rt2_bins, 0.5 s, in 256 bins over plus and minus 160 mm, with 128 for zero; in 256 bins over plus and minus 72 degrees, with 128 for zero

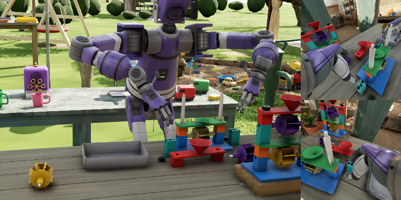R 527 -162 137, -1 41 -91, 100 4 1, 44, tips 15 17 124, 24 76 125, 7 76 125, -10 40 66. L 552 163 182, -11 -36 -93, -88 47 -8, 86, tips 15 4 124, 24 -97 126, 6 -97 125, -10 -40 66. Base. Camera 2098 -792 665, -91 32 -25, 32 95 4

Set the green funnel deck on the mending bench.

0 128 128 128 128 128 128 138 128 128 128 128 128 128 128 128 128 128 128 128 144 81 152 137 123 94 28 128 128 128 128 128 128 128 128 128 128 128 128 128 128 128
